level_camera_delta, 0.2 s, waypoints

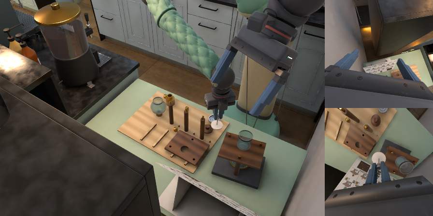R 171 874 786, 0 100 1, 98 0 20, 12. L 120 392 413, -49 81 -33, -49 6 87, 110. Camera 1164, -5 72 69, 100 7 0

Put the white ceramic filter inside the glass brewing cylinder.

R550490480499496500496 L500500500501499500500
